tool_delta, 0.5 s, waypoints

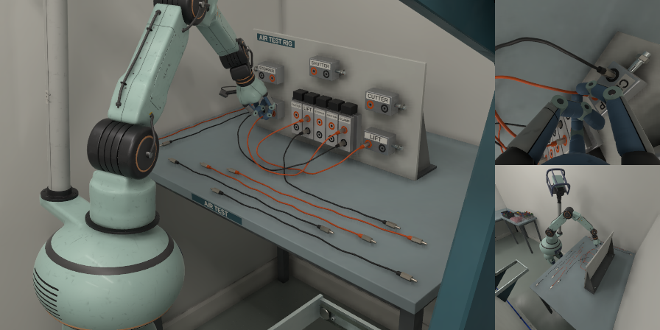R 22 692 1811, 32 90 31, 65 -44 62, 13, tips 0 28 100, 7 2 142, -7 3 143. Base. Camera 778, -2 43 90, 100 4 0

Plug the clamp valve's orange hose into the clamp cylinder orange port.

R501501499500500500516t500500500i510506502m490506502 B500500500
